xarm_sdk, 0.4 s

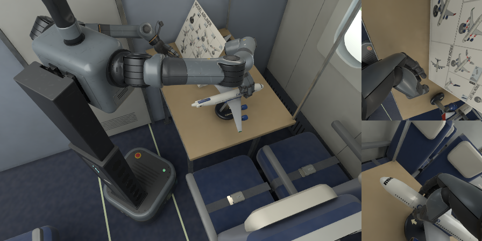R 481 -472 989, 1 1 -100, -49 -87 -1, 35, tips 18 19 124, 26 71 125, 6 70 124, -14 43 56. L 531 -55 987, -4 -99 -16, -9 -15 98, 17, tips 17 -30 124, 25 -63 125, 6 -63 124, -13 -40 67. Base. Camera -321 -660 1939, 44 33 -84, 52 -85 -6
right.set_servo_cartesian([481.3, -472.0, 988.9, -179.4, -0.1, -29.4])
right.set_gripper_position(308)
right.move_thumb(18.4, 19.2, 123.7)
right.move_index(25.7, 71.1, 124.7)
right.move_middle(5.6, 69.7, 123.9)
right.move_ring(-13.6, 42.9, 56.2)
left.set_servo_cartesian([531.0, -55.4, 987.1, 99.0, -5.0, -2.8])
left.set_gripper_position(146)
left.move_thumb(16.9, -30.4, 123.8)
left.move_index(25.0, -63.4, 124.6)
left.move_middle(5.6, -63.3, 124.4)
left.move_ring(-13.1, -39.9, 66.6)
base.move(0.0, 0.0, 0.0)

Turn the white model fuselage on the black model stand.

right.set_servo_cartesian([471.7, -462.8, 991.7, -182.1, -6.2, -25.5])
right.set_gripper_position(178)
right.move_thumb(19.6, 46.4, 116.4)
right.move_index(24.9, 56.3, 121.0)
right.move_middle(5.6, 61.0, 120.9)
right.move_ring(-13.5, 42.9, 56.1)
left.set_servo_cartesian([531.2, -56.2, 987.0, 99.1, -5.0, -2.8])
left.move_thumb(17.0, -30.4, 123.8)
left.move_index(25.4, -62.7, 124.6)
left.move_middle(5.6, -63.6, 124.5)
left.move_ring(-13.2, -39.9, 66.7)
